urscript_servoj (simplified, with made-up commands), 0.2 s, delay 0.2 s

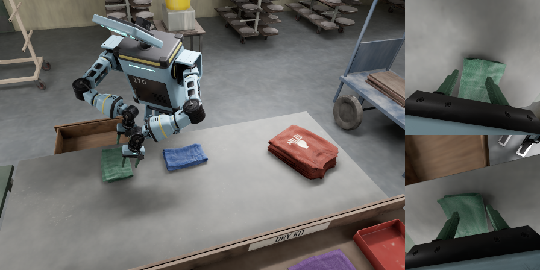R joints 96 5 -104 98 67 -92 56, 407 -3 880, 21 -24 -95, -62 72 -32, 62. L joints 99 33 -105 91 79 -52 -79, 546 125 878, 22 -25 -94, 61 -72 33, 62. Torso joints 478. Base. Camera 1358 849 2004, -70 -27 -66, -37 93 3
right: servoj([1.6814, 0.0909, -1.8145, 1.7129, 1.1634, -1.6049, 0.9732])
right: rq_move(111)
left: servoj([1.7341, 0.5824, -1.8277, 1.5809, 1.3849, -0.9128, -1.3729])
left: rq_move(111)
set_torso([0.478])
set_base([0.000, 0.000, 0.0000])

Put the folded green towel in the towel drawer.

right: servoj([1.6278, 0.0692, -1.8877, 1.6467, 1.0930, -1.5406, 0.9792])
left: servoj([1.6599, 0.5390, -1.8393, 1.5015, 1.3348, -0.8494, -1.3783])
